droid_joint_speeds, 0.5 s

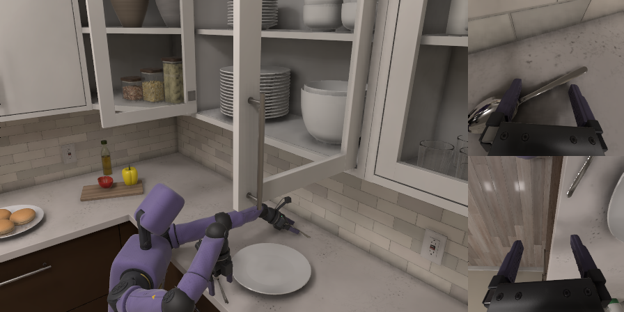R joints 125 32 -74 99 -66 115 -71, 336 -89 124, 6 -4 -100, 56 83 0, 68. L joints 111 16 114 43 115 43 -68, 580 456 20, 82 22 -52, 25 -97 -1, 68. Torso joints 237. Camera 487 -985 878, -12 93 -34, 99 12 0

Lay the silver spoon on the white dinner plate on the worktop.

[0.00, 0.00, 0.00, 0.00, 0.00, 0.00, 0.00, 0.00, 0.30, -0.43, 0.15, 1.01, 0.33, 0.15, -0.69, 0.00, 0.000]
